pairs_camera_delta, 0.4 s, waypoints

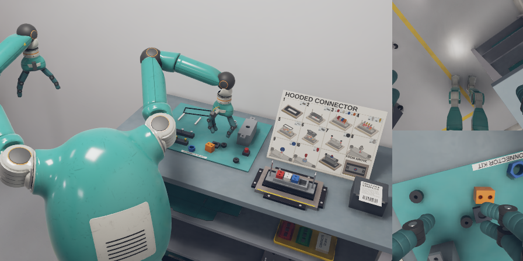R 105 4 1641, -4 83 55, -82 -34 46, 50, tips 0 -34 146, 12 33 147, -12 33 147. L -641 -168 1599, -4 84 55, 89 -22 40, 126, tips 0 75 145, 12 -74 147, -12 -74 147. Base. Camera 1031, 4 -84 -55

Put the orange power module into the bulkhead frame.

R: position x=-41 y=+22 z=+50 rotation rx=-0.1 ry=-7.3 rz=-4.4 grip=+1 thumb thumb_x=+0 thumb_y=+0 thumb_z=+0 index index_x=+0 index_y=+1 index_z=+0 middle middle_x=+0 middle_y=+1 middle_z=+0 | L: position x=+1 y=+0 z=+0
